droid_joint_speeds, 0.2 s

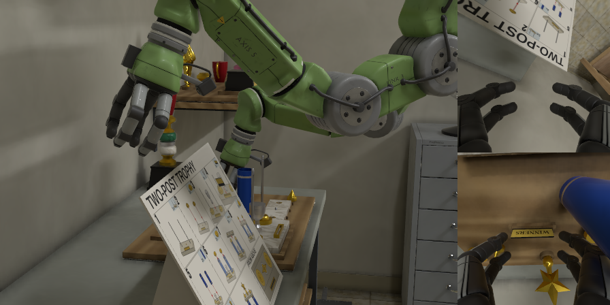R joints 15 -7 27 78 157 95 46, 533 -293 817, 34 1 -94, -1 100 1, 83, tips 19 -50 146, 18 49 147, -18 49 147, -18 -49 147. L joints 34 -1 60 75 127 142 32, 507 470 1084, 35 20 -92, -49 87 0, 54, tips 18 35 134, 18 -35 134, -18 -34 134, -18 35 134. Torso joints 771. Base. Camera 163 1415 1270, 20 -96 -19, -98 -20 0

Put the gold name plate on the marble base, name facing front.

[0.00, 0.02, -0.05, -0.05, 0.04, -0.10, 0.04, 0.34, 0.000, 0.000, 0.000, 0.000, 0.000, 0.000, 0.000, 0.000, 0.000, 0.000, 0.000, 0.000, 0.00, 0.00, 0.00, 0.00, 0.00, 0.00, 0.00, 0.57, 0.000, 0.000, 0.000, 0.000, 0.000, 0.000, 0.000, 0.000, 0.000, 0.000, 0.000, 0.000, 0.000, 0.000, 0.000, 0.00]
